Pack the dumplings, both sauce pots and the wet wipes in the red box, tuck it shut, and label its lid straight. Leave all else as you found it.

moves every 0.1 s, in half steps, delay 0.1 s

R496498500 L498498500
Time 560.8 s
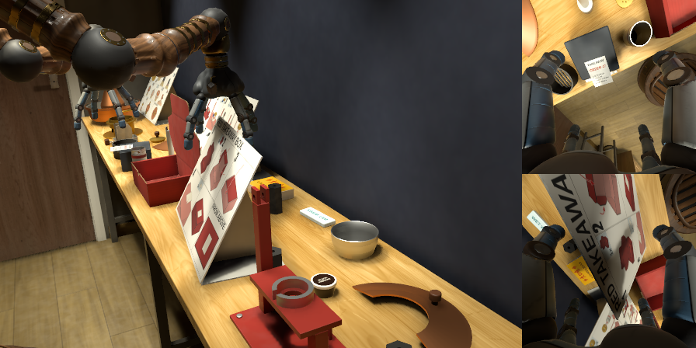C519 R472582573500600500433500575195t500390679i609500679m500609679r391500679e429518477 L361590679500600500567500425195t500610679i610500679m500390679r390500679e343526576

R496480500
R498452500 L496500500
R498428498
R496414500
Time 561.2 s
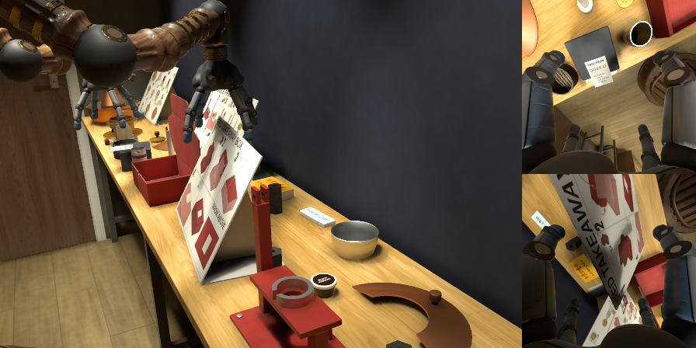C519 R472575573500600500433500575195t500390679i609500679m500609679r391500679e430517477 L361590679500600500567500425195t500610679i610500679m500390679r390500679e343526577

R508420477e532448481
R524442439500498500500e529444449
R539464406500496500500e511462429 L498498498
R545482387500496502500e495482424
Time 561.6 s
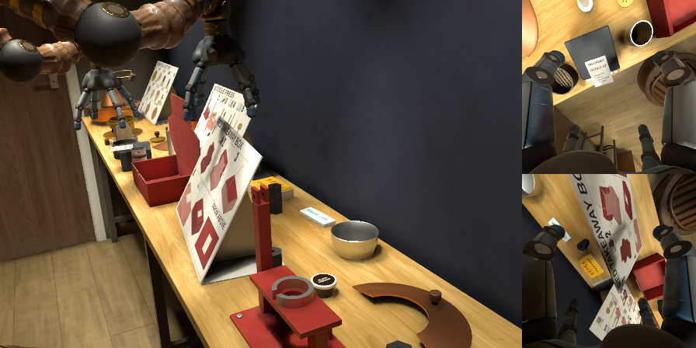C519 R474561567501600500433501574195t500390679i609500679m500609679r391500679e435508470 L361590679500600500567500425195t500610679i610500679m500390679r390500679e343526577

R550490378500496502500e489488425
R551492380498496502500e485488427
R549490383498496500500e485486433
R549490383498496500500e484482435
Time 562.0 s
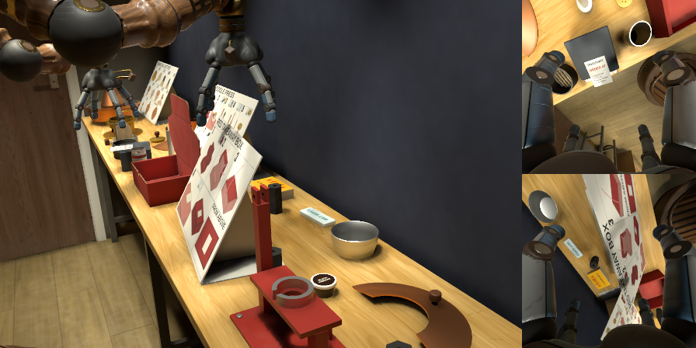C519 R487559538500600501430499571195t500390679i609500679m500609679r391500679e433505452 L361590679500600500567500425195t500610679i610500679m500390679r390500679e343527577

R549492381498496500500e482482439
R547492383500496500500e483482445
R539492402500496498500e488482457
R529492431
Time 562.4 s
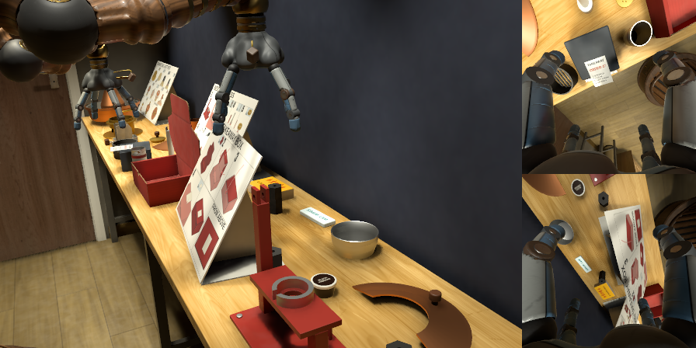C519 R497557515499600501428499569195t500390679i609500679m500609679r391500679e428502438 L361590679500600500567500425195t500610679i610500679m500390679r390500679e343526577

R514494462
R503496486
hold
hold
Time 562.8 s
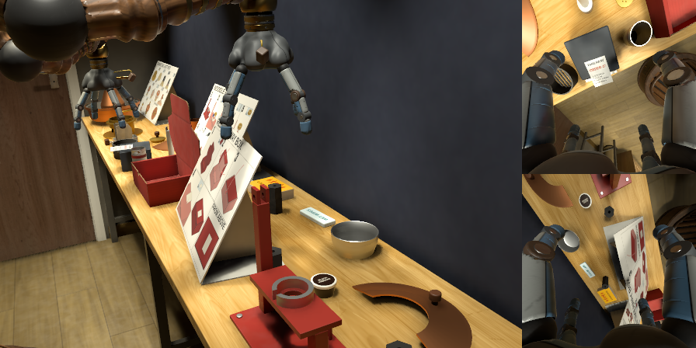C519 R501557505500600501427500569195t500390679i609500679m500609679r391500679e426500433 L361590679500600500567500425195t500610679i610500679m500390679r390500679e343526577

hold
hold
hold
R494496501
hold
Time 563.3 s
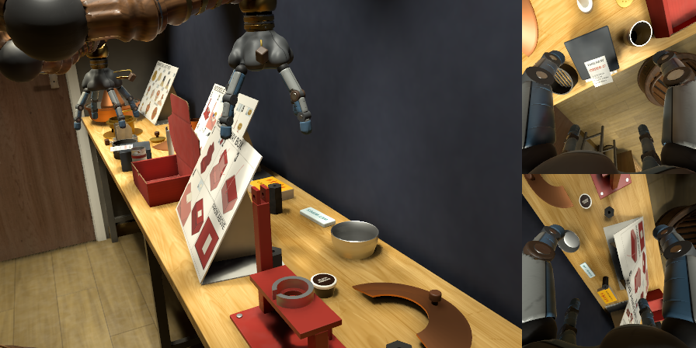C519 R501557505500600500427500569195t500390679i609500679m500609679r391500679e426500433 L361590679500600500567500425195t500610679i610500679m500390679r390500679e343526577

R494496501
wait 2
Rt500497498i500500499m500500499r500500499
Rt500513504i486500504m500486504r514500504
Rt500519506
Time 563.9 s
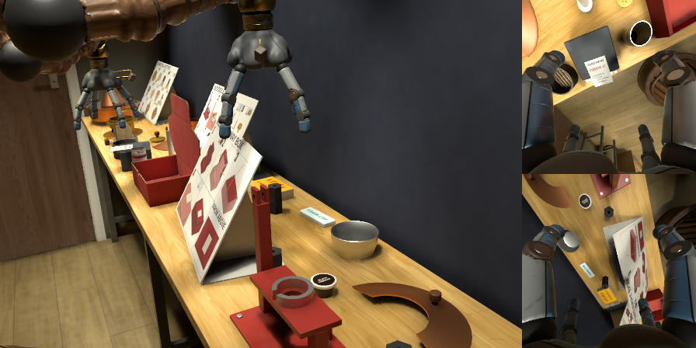C519 R501556505500600500427500569195t500390679i609500679m500609679r391500679e426500432 L361590679500600500567500425195t500610679i610500679m500390679r390500679e343526577

Rt500518506i486500504m500486504r514500504
Rt500511502i486500503m500486503r514500503
Ri486500502m500486502r514500502
Rt500505500i486500502m500486502r514500502
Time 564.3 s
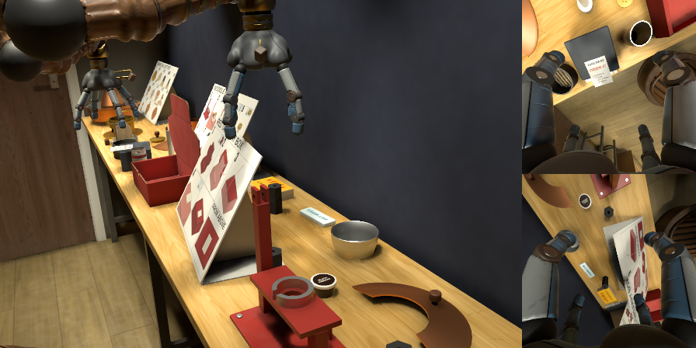C519 R501556505500600500427500569163t500410685i592500684m500592684r408500684e426500432 L361590679500600500567500425195t500610679i610500679m500390679r390500679e343526577

Rt500506500i486500501m500486501r514500501
Rt500507500i486500501m500486501r514500501
Rt500506499i486500500m500486500r514500500
Rt500507499i486500500m500486500r514500500
